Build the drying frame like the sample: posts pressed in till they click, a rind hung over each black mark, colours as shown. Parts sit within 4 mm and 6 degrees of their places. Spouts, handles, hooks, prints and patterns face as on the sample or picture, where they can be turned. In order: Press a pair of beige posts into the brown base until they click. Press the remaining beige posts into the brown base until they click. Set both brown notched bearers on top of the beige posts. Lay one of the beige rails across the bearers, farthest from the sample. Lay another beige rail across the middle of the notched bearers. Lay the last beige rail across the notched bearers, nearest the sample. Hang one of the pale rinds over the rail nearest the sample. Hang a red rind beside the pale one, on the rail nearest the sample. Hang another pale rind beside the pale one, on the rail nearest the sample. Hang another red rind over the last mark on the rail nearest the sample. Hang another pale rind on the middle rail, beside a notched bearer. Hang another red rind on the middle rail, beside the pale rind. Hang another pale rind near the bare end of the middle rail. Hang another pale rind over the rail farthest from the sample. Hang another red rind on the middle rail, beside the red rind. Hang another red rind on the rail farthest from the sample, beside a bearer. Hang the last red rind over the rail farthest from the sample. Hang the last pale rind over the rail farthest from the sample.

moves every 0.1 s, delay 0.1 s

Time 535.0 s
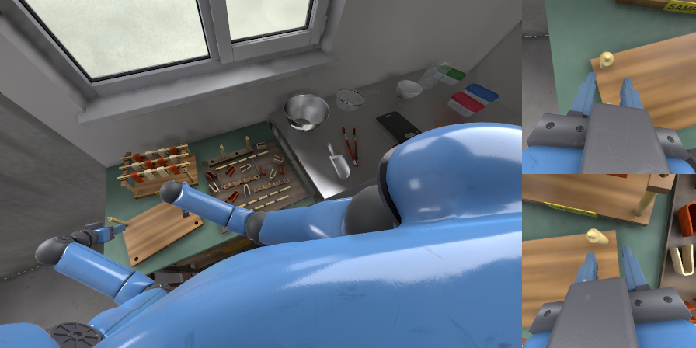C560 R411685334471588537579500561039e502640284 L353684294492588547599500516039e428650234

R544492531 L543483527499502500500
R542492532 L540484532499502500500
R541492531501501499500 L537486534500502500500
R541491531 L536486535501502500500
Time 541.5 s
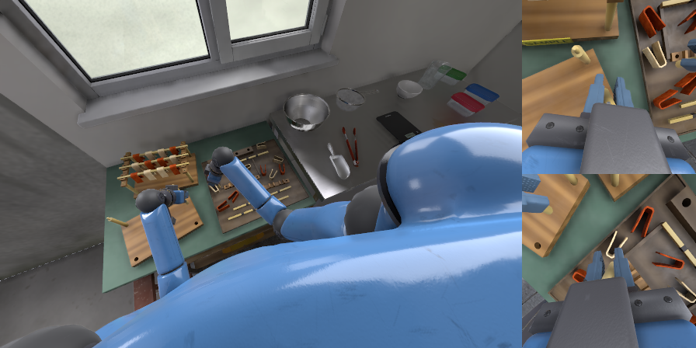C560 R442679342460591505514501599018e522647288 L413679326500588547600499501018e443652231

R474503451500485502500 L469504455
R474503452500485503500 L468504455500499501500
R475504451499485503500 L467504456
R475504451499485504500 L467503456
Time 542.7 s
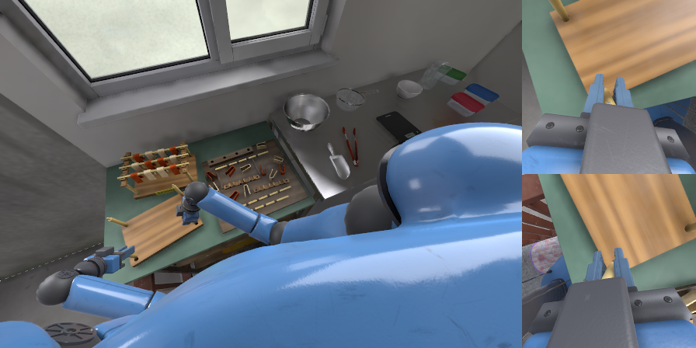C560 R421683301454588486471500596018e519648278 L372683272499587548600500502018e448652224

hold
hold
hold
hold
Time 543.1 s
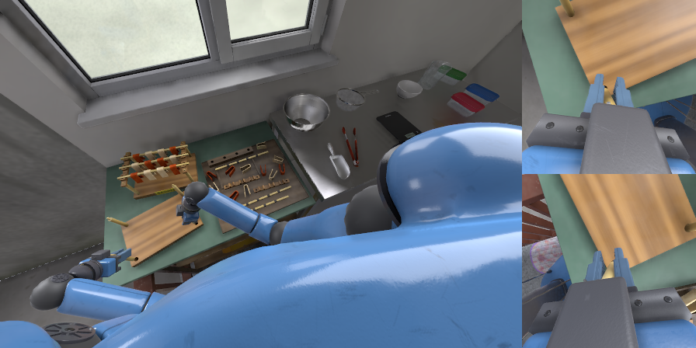C560 R421683301454588486471500596018e519648278 L370683270499588548600500502018e446652224

R500506501 L500506501
R501512501 L500512501
R501513501 L500513500
R501511500 L500511500
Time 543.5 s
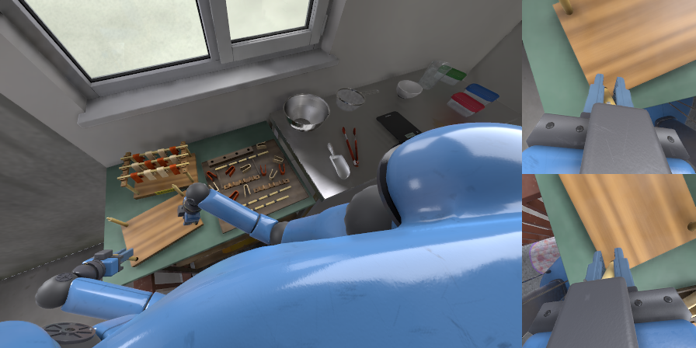C560 R421686301455588486471500596018e519648278 L371686271500588548600499502018e447652224

R500512500 L500512500
R500515500 L500515500
R500516500 L500517499
R500515500 L500516499
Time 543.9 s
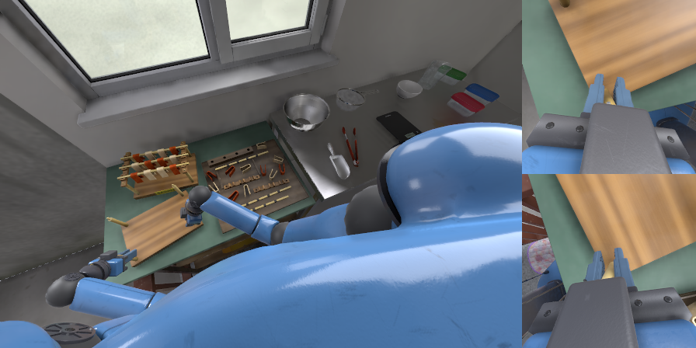C560 R421692301455588486471500596018e520648277 L370692271499588548600500502018e447652224

R500512500 L501513500
R500512500
hold
hold
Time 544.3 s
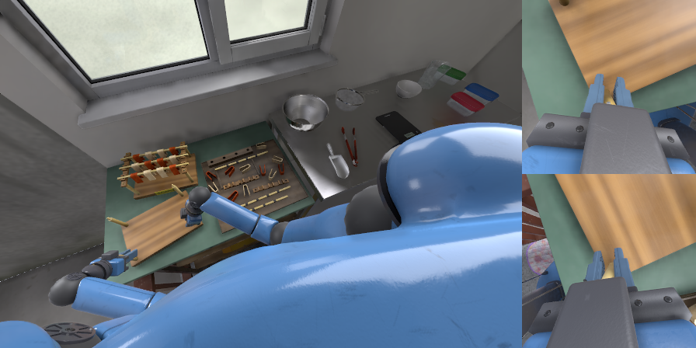C560 R419693302454588486471500596018e518648278 L369693271499588548600500502018e446652225

R500506500 L500507500
R500502500500500499521 L500502500500499499521
R500500500 L500500500
R501500500 L501500500500500500500
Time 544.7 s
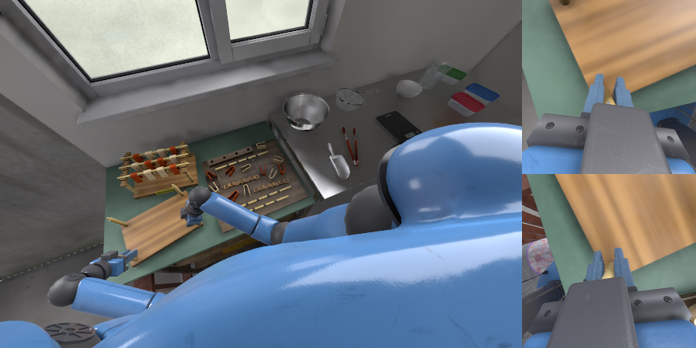C560 R421692301455588486471500596018e520648277 L370692271499588548600500503018e448652224

hold
hold
hold
R501499500 L499499498
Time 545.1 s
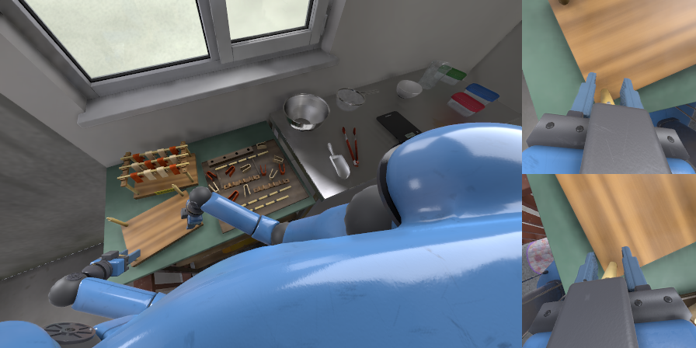C560 R421692301455588486471500596039e520648277 L370692271499588548600500502039e448652224

R510494503 L500494488
R521488506500500500495 L501488478500500500495
R527485508 L504485472500501500500
R530486511500500499500 L508485472499503500500
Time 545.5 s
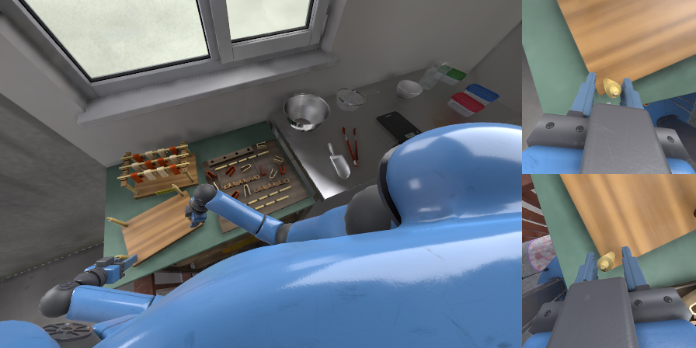C560 R427689303455588486471500596039e524649276 L371689264499588548600500502039e449652224

R537493517502500495500 L520490481496508500500
R543500523503499491500 L533495493493514500500
R546503526503499490500 L537497513493516500500
R547504527502500491500 L535498530495516500500
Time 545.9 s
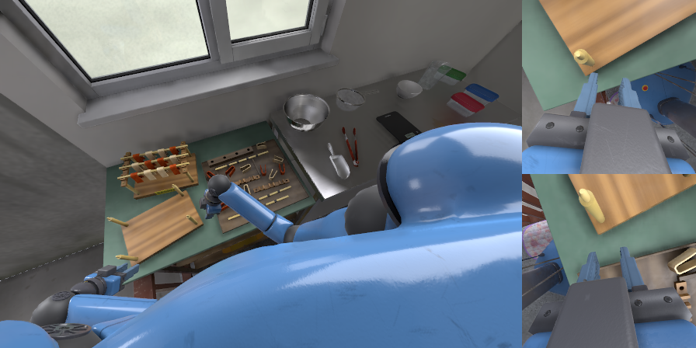C560 R444686311462592488470500595034e531651276 L381685258505591542599500487034e454652224

R547505528502500492500 L532499540496516500500
R546505528503500492500 L529500544497515500500
R546505528503500492500 L526500547499513500500
R546505528503500492500 L524500548500512500500
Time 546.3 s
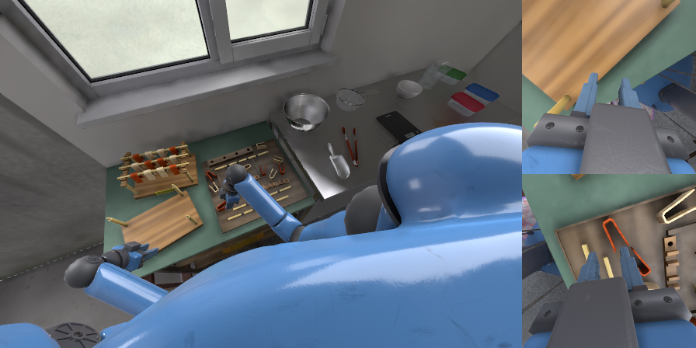C560 R464688323473596492470500595034e536651275 L395685276514593534594499465034e455652220

R547505528503499492500 L524500548500512500500
R547505528503499492500 L525500548500511499500
R547505528502500492500 L525501548500511499500
R546504528502500491500 L525501548500511499500
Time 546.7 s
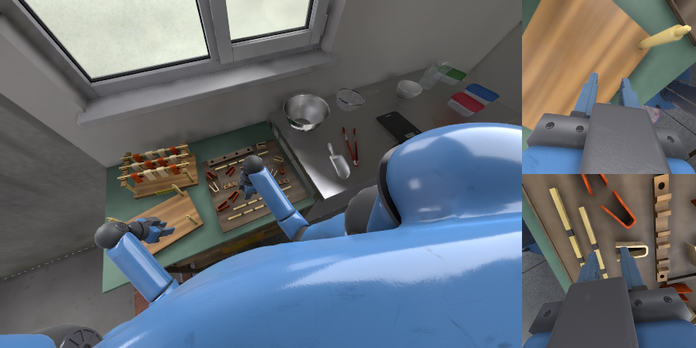C560 R485690335484599495469500595034e539652275 L406685297519593530586498449034e448652222

R546504529503500491500 L527501548501511499500
R546504528503500492500 L528501547501511499500
R539503523502499493500 L530502545501512499500
R530502518502499494500 L532502544502512499500
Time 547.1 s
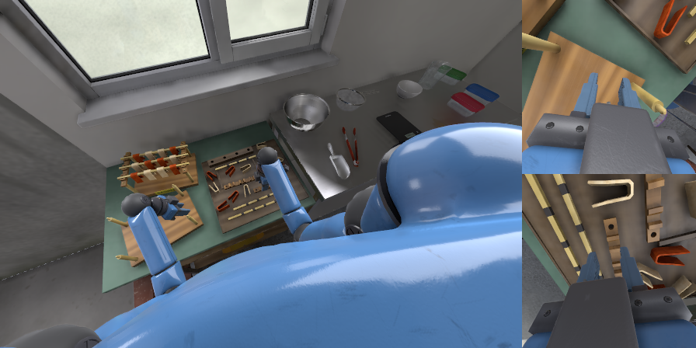C560 R505692347495600498469500595034e540652277 L418686317525593526576498435034e441652232

R517501510502500496500 L534502543502512499500
L535502541501511499500
L538503538501512498500
L540503535502512498500
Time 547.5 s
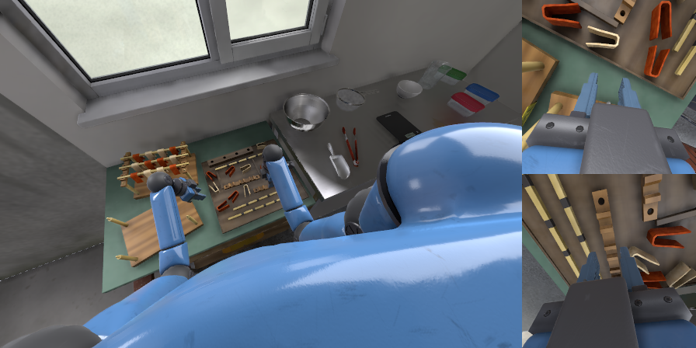C560 R511692351500600500469500595034e540651278 L433687335530593522562498422034e438650246

L543503533502512498500
L546504530502512498500
L548504526503512498500
L547504522503511498500
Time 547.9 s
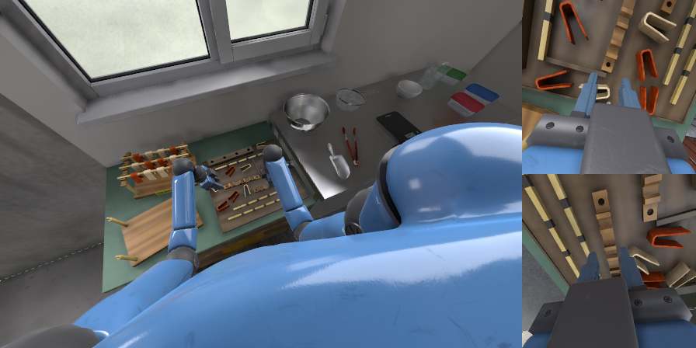C560 R511692351500600500469500595034e540651278 L452689348536591517546498411034e441646258

L541504517502510498500
L532503512502508498500
L518501507501504499500
hold
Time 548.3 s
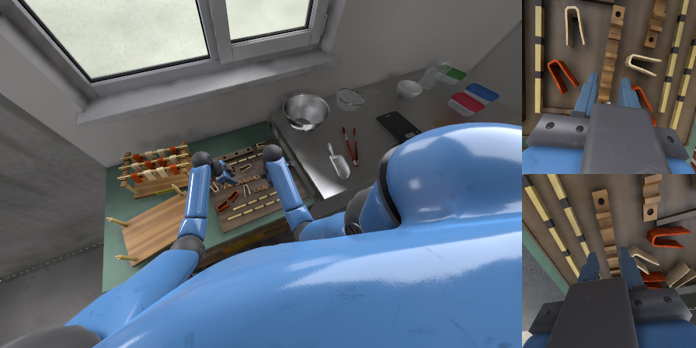C560 R511692351500600500469500595034e540651278 L468691354541590514534500406034e445642266

hold
hold
hold
hold
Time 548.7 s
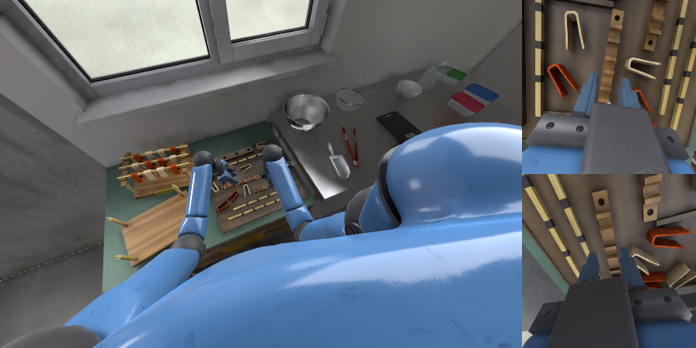C560 R511692351500600500469500595034e540651279 L469691355541590514534500406034e445642267

R500512501
R500525501 L500502500
R500528500 L500512500
R500523500500500500466 L500523499
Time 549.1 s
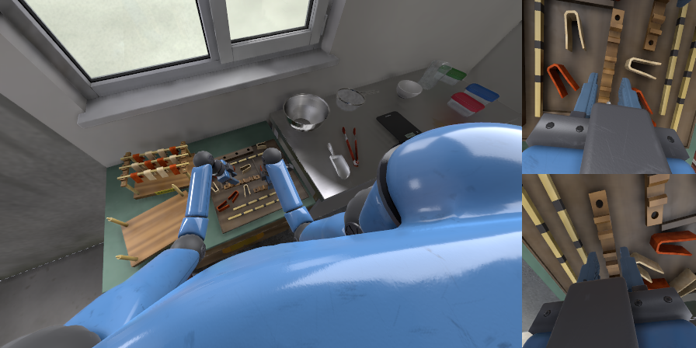C560 R511699351500600500469500595034e540651278 L469692355541590515534500406034e445642266

R500514500 L500527499
L499524500
L499513500
hold
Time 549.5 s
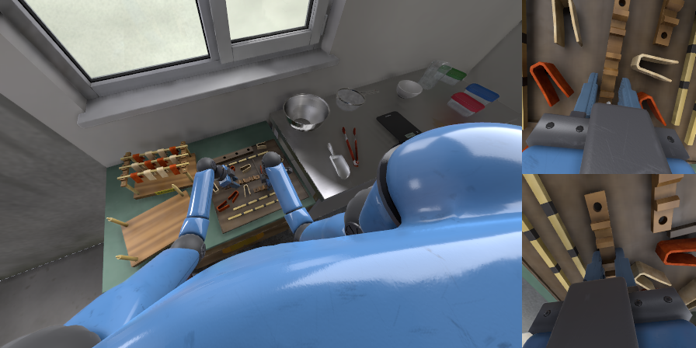C560 R511704351500600500469500595020e541652277 L469702355541590514534500406034e445642267

L500500499
L500500499500500500466
L500500500
hold
hold
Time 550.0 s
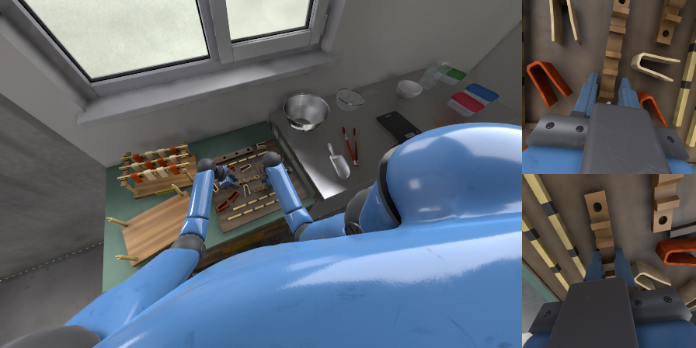C560 R511704351500600500469500595020e541652277 L469703355541590514534500406034e445642267

hold
hold
L500497500
L500483500
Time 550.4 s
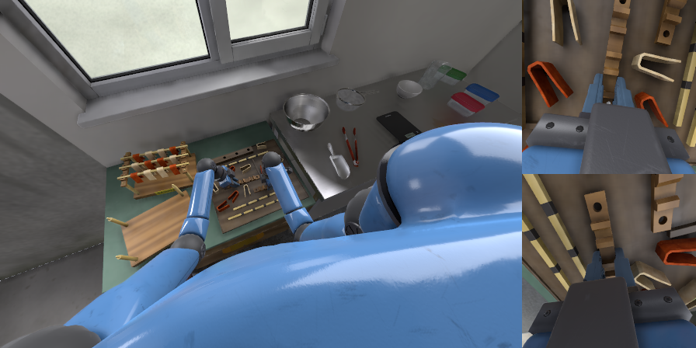C560 R511704351500600500469500595020e541652277 L469703355541590514534500406020e445642267

L499471499500499500500
L489472492499493501500
L478479485497486502500
R500499499 L471484479496483502500
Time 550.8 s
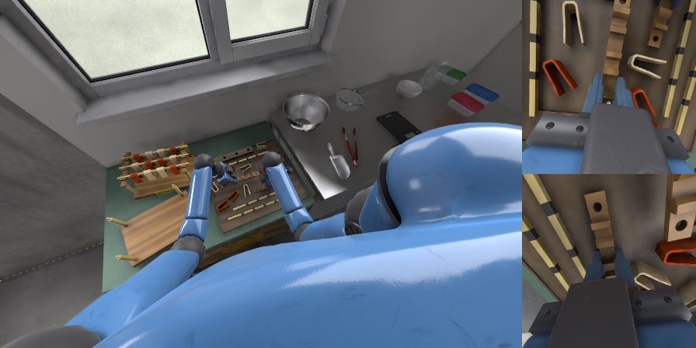C560 R511704351500600500469500595020e540652277 L466693353539591516538500408020e445643264

R500497499 L467486476496483502500
R500484500 L464487473496483502500
R498471500500501500500 L463488470496483503500
R488472497500508500500 L462489468497483503500
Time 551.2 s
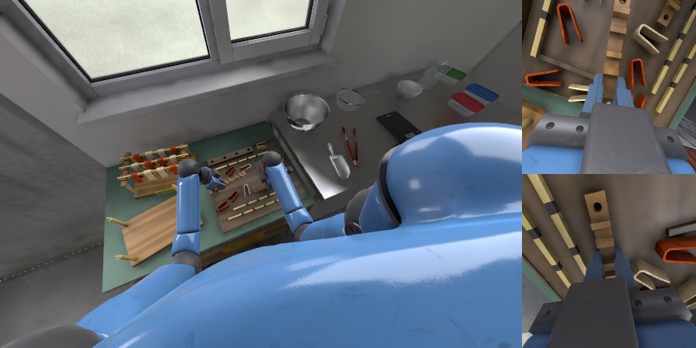C560 R511701351500600500469500595020e541652277 L452687343532593520561496421020e442648253

R476481494501515500500 L460489467497482503500
R466486492501518501500 L460489466497483503500
R460487491501518502500 L461490466498483503500
R455488490501518502500 L461490466498483503500
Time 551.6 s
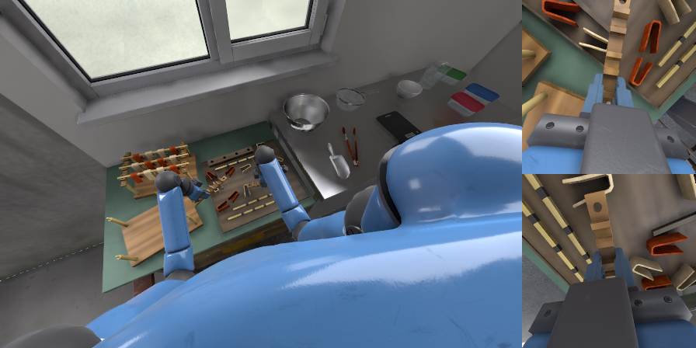C560 R501692349500600501487499599020e538651279 L435681329522595524580497440020e441651241

R452488490500518502500 L461489466498483503500
R450488489500518502500 L461489467499483503500
R449488489500518502500 L461490467499482503500
R449487488500518503500 L461490467500482503500
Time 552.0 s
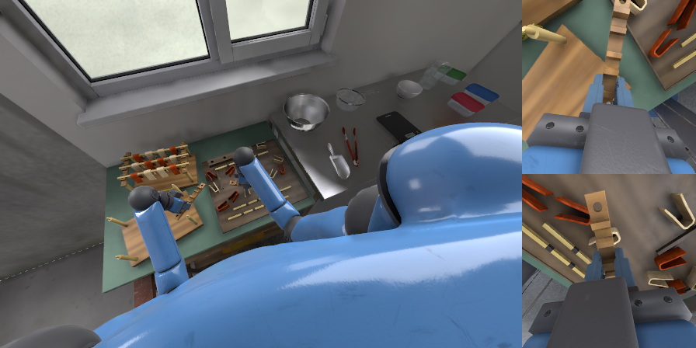C560 R480687344498600503515498599020e531650283 L418677314512596526593499463020e442652232

R449486488500518503500 L463490468500483502500
R450486488500518502500 L464490470501482502500
R451486487500518501500 L464491472501482502500
R451485486499518501500 L465491474502482502500
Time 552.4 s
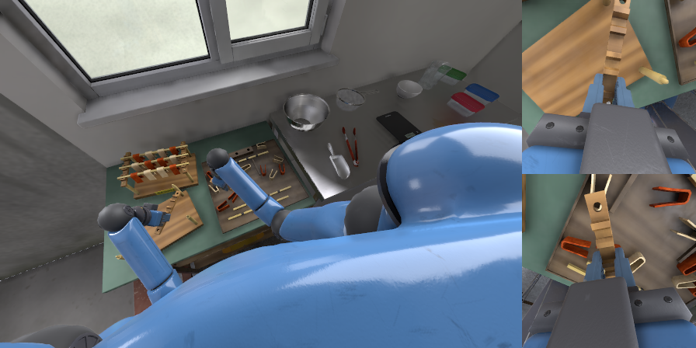C560 R458681339496600504541498591020e519646288 L402672300501596529599502489020e444652226

R451484486499518501500 L465492475502482502500
R451484485499517501500 L466493477503483502500
R452485483498517500500 L467494479504483501500
R452487482498517499500 L467495480504483501500
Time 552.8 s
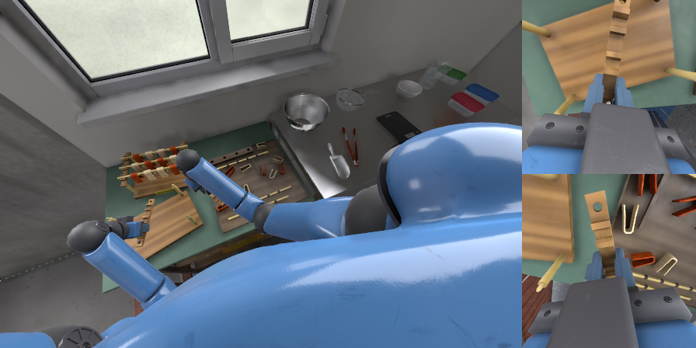C560 R436674333496600504564499577020e504639291 L387668289491595531599504516020e445652225

R454488481498516499500 L467496481504483501500
R461491483498513499500 L467498483505483501500
R470494487498510499500 L468499486505483501500
R484497493498506500500 L473500489505486500500
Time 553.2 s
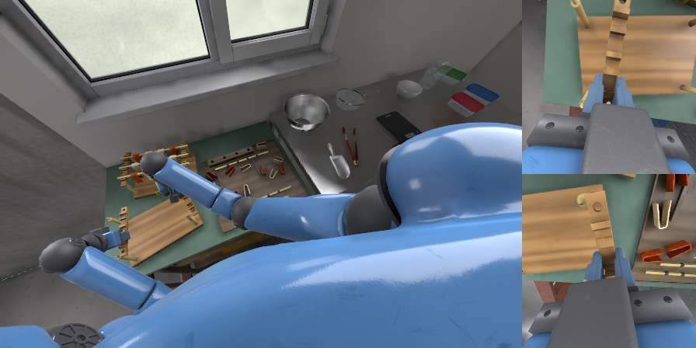C560 R417669325500600501580500560020e488627292 L372667280482592534591503541020e444652226

L479500492504489500500
L489500496
hold
hold
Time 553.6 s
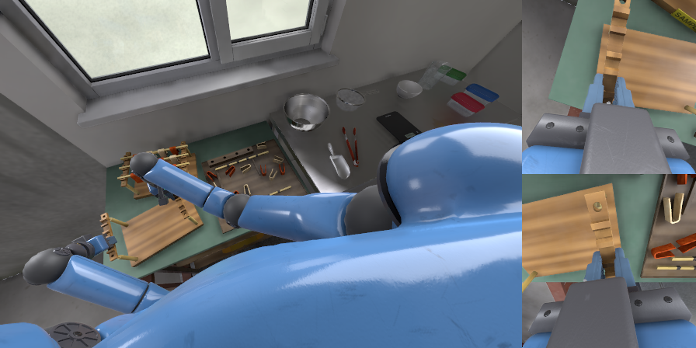C560 R412669323500600500583501555020e485624292 L363667277476590536583500556020e441652227

hold
R499503499 L500504499
R499506499 L500507499
R500507500 L500507500
